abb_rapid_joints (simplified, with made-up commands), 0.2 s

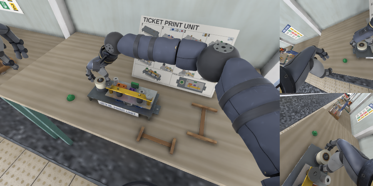R joints 90 -2 -97 63 96 -48 -5, 575 174 935, -1 -1 -100, 36 93 -1, 63, tips 15 7 125, 24 86 126, 6 85 125, -10 41 63, -22 40 56. L joints 115 80 -86 121 80 -89 50, 469 352 1132, 0 0 -100, -98 -18 0, 36, tips 15 -21 124, 24 -72 125, 6 -72 125, -10 -40 66, -21 -39 60. Torso joints 666. Base. Head 0 50. Camera 138 -10 1375, 64 1 -77, 0 -100 -1
T_ROB_R: MoveAbsJ [90.1,-2.5,-96.8,63.3,95.5,-48.0,-4.5], v10, fine, tool0;
T_ROB_R: g_MoveTo 63.5;
T_ROB_R: Set_thumb [14.8,7.2,124.6];
T_ROB_R: Set_index [23.7,85.9,125.6];
T_ROB_R: Set_middle [5.7,85.5,125.2];
T_ROB_R: Set_ring [-10.0,41.1,62.5];
T_ROB_R: Set_little [-22.1,40.1,55.9];
T_ROB_L: MoveAbsJ [115.3,80.0,-85.6,121.1,80.2,-88.7,49.9], v10, fine, tool0;
T_ROB_L: g_MoveTo 36.3;
T_ROB_L: Set_thumb [15.0,-21.1,124.2];
T_ROB_L: Set_index [23.9,-72.4,125.5];
T_ROB_L: Set_middle [5.9,-72.4,125.3];
T_ROB_L: Set_ring [-9.6,-40.4,65.9];
T_ROB_L: Set_little [-21.4,-39.4,59.7];
Set_torso [666.4];
Set_base [0.0,0.0,0.0];
Set_head [0.0,50.0];

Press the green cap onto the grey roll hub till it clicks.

T_ROB_R: MoveAbsJ [91.4,-1.8,-95.9,64.3,95.8,-49.3,-3.8], v80, fine, tool0;
T_ROB_R: g_MoveTo 63.4;
T_ROB_R: Set_index [23.6,86.3,125.6];
T_ROB_R: Set_middle [6.7,86.3,125.2];
T_ROB_R: Set_ring [-10.0,41.1,64.2];
T_ROB_R: Set_little [-21.7,39.9,57.3];
T_ROB_L: MoveAbsJ [115.2,78.9,-85.4,120.0,80.2,-88.9,50.0], v30, fine, tool0;
T_ROB_L: g_MoveTo 36.2;
T_ROB_L: Set_thumb [14.9,-21.2,124.2];
T_ROB_L: Set_index [24.2,-72.4,125.4];
T_ROB_L: Set_middle [5.9,-73.3,125.3];
T_ROB_L: Set_ring [-9.7,-40.2,65.4];
T_ROB_L: Set_little [-21.2,-39.5,59.7];
Set_base [0.1,0.0,0.0];
